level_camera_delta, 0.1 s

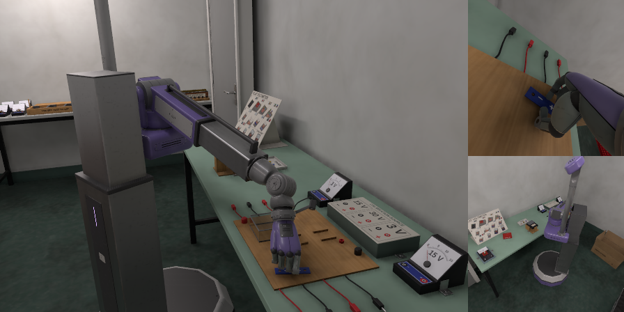R 131 602 847, 0 100 0, -1 0 -100, 3, tips 18 30 104, 18 64 105, 6 33 79, -8 29 72, -17 31 62. Base. Camera 606, -1 31 95, 100 4 0

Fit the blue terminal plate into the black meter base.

R501491500500500500497t499505498i501494497m500499496r500499496l501500496 B500500500
